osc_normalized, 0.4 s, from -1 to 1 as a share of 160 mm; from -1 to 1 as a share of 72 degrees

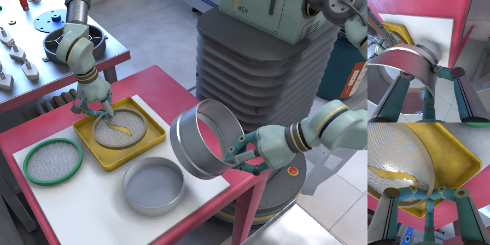R 533 -187 746, -13 9 -99, -4 -100 -8, 4, tips 0 -13 131, 8 5 132, -6 6 130. L 463 234 852, 41 -63 -66, -19 65 -74, 0, tips 0 10 144, 5 -2 145, -5 -1 145. Base. Camera 861 498 1457, -48 -50 -72, -72 69 0

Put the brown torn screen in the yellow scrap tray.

[0.004, 0.031, -0.103, 0.000, 0.000, 0.000, 1.00, 0.000, -0.049, 0.028, 0.057, 0.049, 0.065, -0.006, 0.064, 0.022, 0.001, -0.001, 0.000, 0.000, 0.000, 0.000, 0.34, 0.000, 0.000, 0.000, 0.000, 0.000, 0.000, 0.000, 0.000, 0.000, 0.000, 0.000, 0.000]
